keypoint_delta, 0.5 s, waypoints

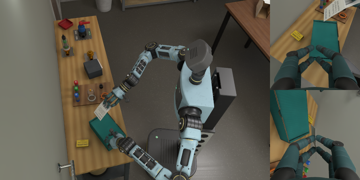R -112 1276 779, -68 50 -53, -40 -86 -31, 0, tips 18 -5 130, 19 8 130, -19 9 131, -19 -3 130. L -82 1320 574, -46 74 49, 73 0 69, 3, tips 19 10 131, 19 -10 131, -19 -9 131, -19 10 131. Base. Camera 1470, 4 82 57, 100 -5 0

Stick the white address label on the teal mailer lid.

R521521412500500498501500498t500503499i500494498m500491496r500508497 L500500500497500496503500502i500500500m500500500r500500500 B500500500
